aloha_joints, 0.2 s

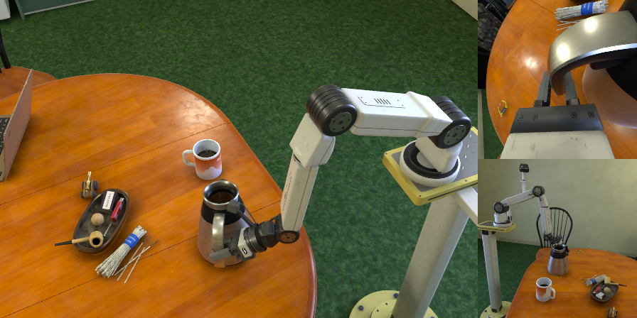R joints -1 60 111 20 -56 17, 641 -46 118, 86 -27 -44, -43 -84 -32, 20. Camera 808 673 1220, -21 -65 -73, -94 35 -4
[-0.014, 1.041, 1.945, 0.352, -0.970, 0.301, 0.29]

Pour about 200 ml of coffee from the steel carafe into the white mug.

[-0.048, 1.085, 1.897, 0.424, -0.958, 0.209, 0.00]
